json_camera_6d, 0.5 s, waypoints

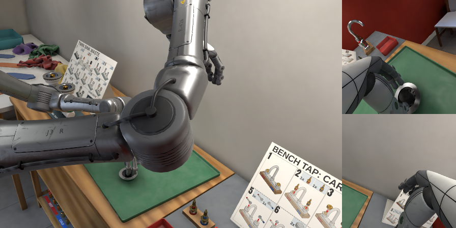R 63 -89 843, -5 86 51, 88 -20 42, 104, tips 9 -10 133, 25 112 135, 7 113 135, -11 113 131. L -164 203 1184, -6 86 51, -41 -49 77, 39, tips 14 -23 134, 25 -78 136, 7 -78 135, -11 -44 71. Base. Camera 843, 5 -86 -51
{"right": {"position": [0.063, -0.089, 0.843], "rotation": [-0.465, -0.474, 0.748, 0.884, -0.200, 0.423], "gripper": 0.104, "thumb": [0.009, -0.010, 0.133], "index": [0.025, 0.112, 0.135], "middle": [0.007, 0.113, 0.135], "ring": [-0.011, 0.113, 0.131]}, "left": {"position": [-0.164, 0.203, 1.184], "rotation": [-0.909, 0.168, -0.382, -0.413, -0.490, 0.768], "gripper": 0.039, "thumb": [0.014, -0.023, 0.134], "index": [0.025, -0.078, 0.136], "middle": [0.007, -0.078, 0.135], "ring": [-0.011, -0.044, 0.071]}, "base": [0.000, 0.000, 0.000]}

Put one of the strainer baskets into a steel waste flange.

{"right": {"position": [0.063, -0.089, 0.843], "rotation": [-0.465, -0.473, 0.749, 0.884, -0.200, 0.423], "gripper": 0.104, "thumb": [0.009, -0.010, 0.133], "index": [0.025, 0.112, 0.135], "middle": [0.007, 0.113, 0.135], "ring": [-0.011, 0.113, 0.131]}, "left": {"position": [-0.165, 0.216, 1.191], "rotation": [-0.909, 0.170, -0.381, -0.414, -0.490, 0.768], "gripper": 0.037, "thumb": [0.014, -0.024, 0.134], "index": [0.025, -0.076, 0.135], "middle": [0.007, -0.076, 0.135], "ring": [-0.011, -0.044, 0.070]}, "base": [0.000, 0.000, 0.000]}
